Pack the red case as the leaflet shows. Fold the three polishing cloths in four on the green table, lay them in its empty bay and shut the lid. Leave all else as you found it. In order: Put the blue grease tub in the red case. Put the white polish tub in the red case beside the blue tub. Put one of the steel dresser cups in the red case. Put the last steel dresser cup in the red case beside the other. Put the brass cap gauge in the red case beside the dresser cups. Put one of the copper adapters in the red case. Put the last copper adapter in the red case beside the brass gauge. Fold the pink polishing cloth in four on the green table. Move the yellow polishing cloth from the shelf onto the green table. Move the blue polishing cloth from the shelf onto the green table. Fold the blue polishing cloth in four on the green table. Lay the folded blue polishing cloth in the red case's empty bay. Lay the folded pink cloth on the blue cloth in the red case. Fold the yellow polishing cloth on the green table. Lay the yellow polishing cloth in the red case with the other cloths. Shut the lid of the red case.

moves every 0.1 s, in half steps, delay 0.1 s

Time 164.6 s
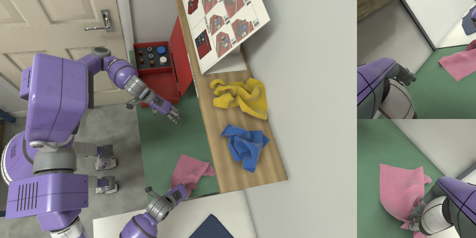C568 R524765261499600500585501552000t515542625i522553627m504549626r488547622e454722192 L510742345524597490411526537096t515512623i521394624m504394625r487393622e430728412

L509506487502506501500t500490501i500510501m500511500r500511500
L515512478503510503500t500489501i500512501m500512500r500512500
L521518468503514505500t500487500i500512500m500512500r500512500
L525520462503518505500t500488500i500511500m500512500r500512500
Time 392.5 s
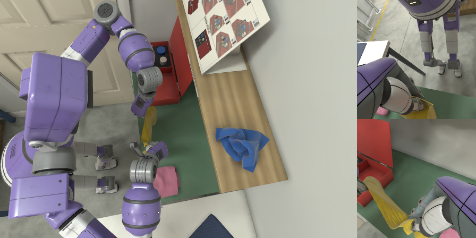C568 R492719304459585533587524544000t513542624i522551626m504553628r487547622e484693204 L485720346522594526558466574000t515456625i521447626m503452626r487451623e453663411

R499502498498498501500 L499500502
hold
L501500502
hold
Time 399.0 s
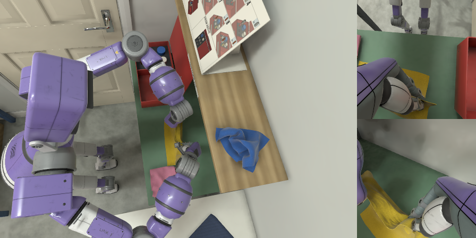C568 R533744311461586533587522545000t513543624i522551626m504553627r487547622e492705220 L525744352538569562553429547000t516455624i522447626m503452626r488453621e479669383

R540526510503502495500e507508521 L540528510508504490500
R539530508503500495500 L537530509506502492500
R537528509502500493500 L537530509506502492500
R537528509 L537530509508504492500e512516476
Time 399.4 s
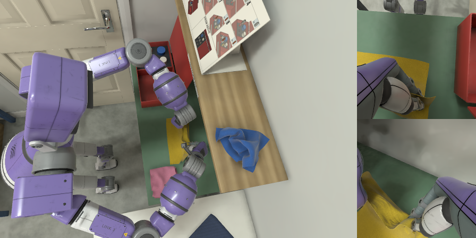C568 R542750313465587534587517545000t513543624i522551626m504553627r487547622e493707224 L535750354544562565548423541000t516455624i522447626m503452626r488453621e482674379

R537528509503500495500 L537530509508504492500e510516477
R539530508503500495500 L539530508506502490500e512522476
R539530508503500495500 L537532507504502493500
R537532509503502495500 L537532507505502495500
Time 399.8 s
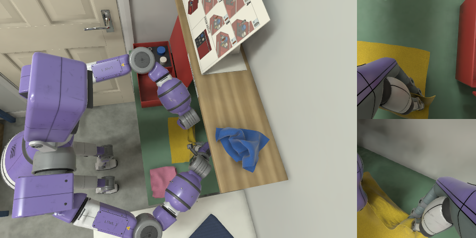C568 R551757315467587536588514546000t513543624i522551626m504553627r487547622e494710231 L543757356548556567545418537000t516455624i522447626m503452626r488453621e484678373

R537532507503502495500 L537530507503500495500
R536532505501500496500 L537530507503500495500e506546482
R534530505501500496500 L534532505503500495500
R533528506501500496500 L531530506
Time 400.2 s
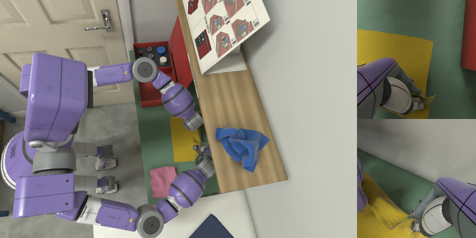C568 R559763316470588537588511546000t513543624i522551626m504553627r487547622e495713238 L551764357550553568542416535000t516455624i522447626m503452626r488453621e486687368

R524522506501500496500 L524522504503502497500
R516514504 L517514502
R508508500501502498500
R502502499 L502502499499500498500
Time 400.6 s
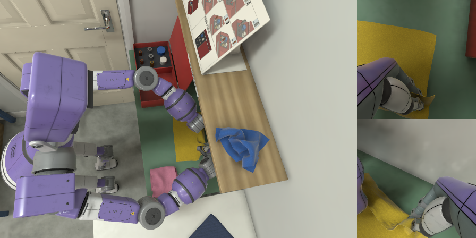C568 R563767317471588538588509546000t513543624i522551626m504553627r487547622e496714243 L555767358551552569541415533000t516455624i522447626m503452626r488453621e487691364

hold
hold
hold
R496496501501500498500 L496496501
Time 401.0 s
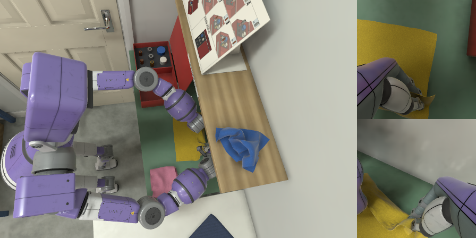C568 R563767317472588538589508545000t513542624i522551626m504553627r487547622e496714242 L555767358551552569541415534000t516455624i522447626m503452626r488453621e487691364

R491490498502502493500 L492490500498502501500
R483486496504502491500 L486482502496504501500
R474480494507504488500 L480478501494504502500
R470478495509504485500 L478476502492504502500
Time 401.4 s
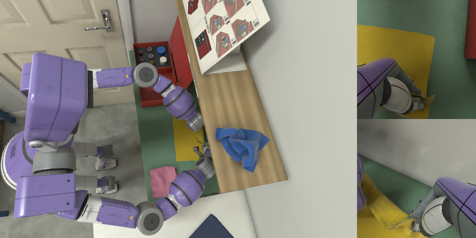C568 R560764316479589541590501544000t513542624i522551626m504553627r487547622e494715235 L552764358552554566542416535000t516455624i522447626m503452626r488453621e486688370

R467478494510504483500 L475478500493504504500
R466484495510502481500e478506448 L473484499495504503500
R463490493510502481500t508539477e475510451 L470490497497502503500
R461496492511500480500 L468494496497500503500
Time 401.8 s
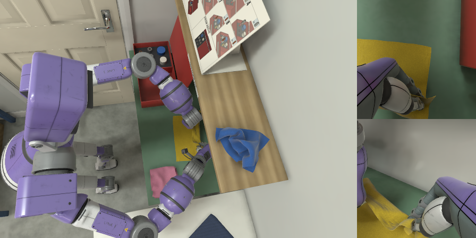C568 R553760315493588547590485541000t513542624i522550626m504553627r487547622e488717223 L546760358553557562545419537000t516455624i522447626m503452626r488453621e483683377

R461500492511500479500 L470498495497500503500
R461504492511500479500 L470502495497500505500e493488514
R461508494511500480500 L468504496497500505500
R463514493510500481500 L470510495497500503500
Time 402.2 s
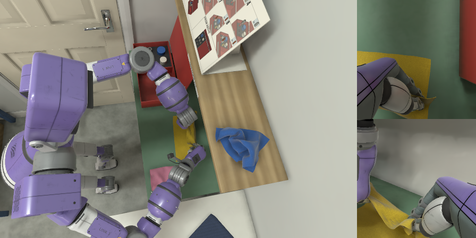C568 R544761314508583555586466539000t513542624i522550626m504553627r487547622e480724215 L539761356552561561547421539000t516455624i522447626m503452626r488453621e482681380

R467520494510500481500 L472518495497500503500
R469526494508500483500 L474524494
R469528494508500483500 L474526496499500502500
R471526493508500483500 L476524496499500502500
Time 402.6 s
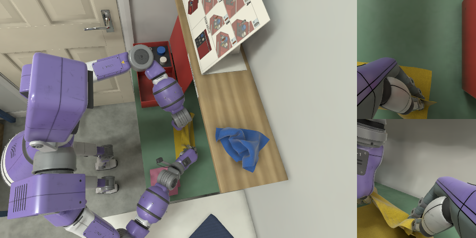C568 R538765313517579559581455537000t513542624i522550626m504553627r487547622e469734213 L534765355551562560548422540000t516455624i522447626m503452626r488453621e481683383

R472526495509500485500 L476524496499500504500
R481518497505500488500 L483518498499500502500
R487514497502500493500 L489512499
R494508500501500496500 L496506499498500501500
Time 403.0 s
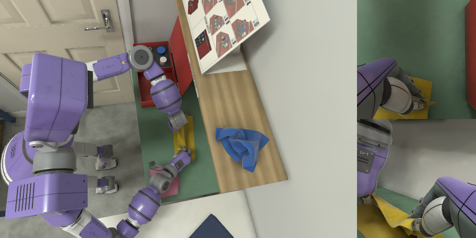C568 R534769312524575562577446535000t513542624i522550626m504553627r487547622e460741213 L530769355550563559550423540000t516455624i522447626m503452626r488453621e481685384

hold
L500500500
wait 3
R498498499 L500498500
R495496497 L498496499
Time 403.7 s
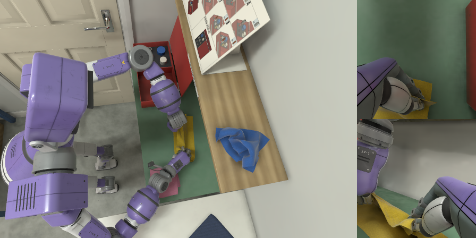C568 R533769312524574562576446535000t513542624i522550626m504553627r487547622e460742213 L530769355550564559550423541000t516455624i522447626m503452626r488453621e480685384

R493494496 L494492500
R491492496502500499500 L492492500
R488490495 L491492498
R488490495 L493492498500498500500
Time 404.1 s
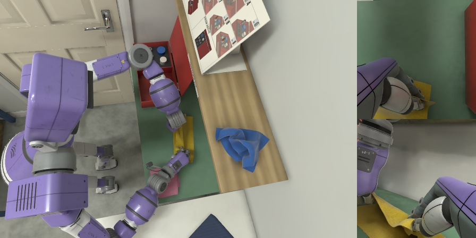C568 R531767311524574563576445535000t513542624i522550626m504553627r487547622e458741212 L528768354550564559550423541000t516455624i522447626m503452626r488453621e480684385

R491494496 L494492500
R495496497501500502500 L496496499
R498498499 L498498501
hold
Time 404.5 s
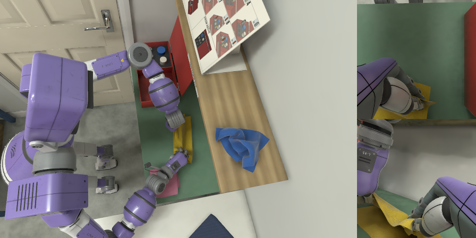C568 R530766311524574563576446535000t513542624i522550626m504553627r487547622e457741211 L527766354549564559549423541000t516455624i522447626m503452626r488453621e480683385

L500500500
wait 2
Rt508539478i496475487 Li497526487
Rt506527486i497485492m500492493r500505500 Lt503474486i498517492m501506495r499495501
Rt503503497i499503499m500505497r500510500 Lt501498497i499500498m501492498r499485501
Rt502484501i500517501m500511498r499519500 Lt500516500i500487500m500486500r499483500
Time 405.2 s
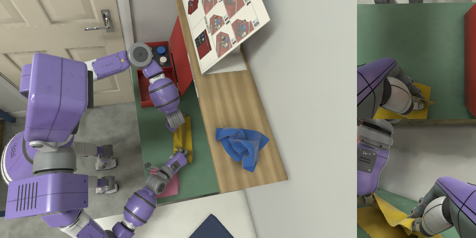C568 R530766311524574563576446535000t513544623i524550625m503556626r487552622e457741211 L527766354549564559549423541000t515455624i521445626m503449625r487447622e480683385

Rt502480501i497517500m501514499r500514500 Lt500520501i500484500m501483500r501489499
Rt502480501i498516499m500512500r501509500 Lt500520501i500487499m501487500r501492499
Rt501493500i498507499m500506500r501505500 Lt499508500i500496499m501494500
Rt500499500i500502500 Lt500501500i500501500m500499500r500497500
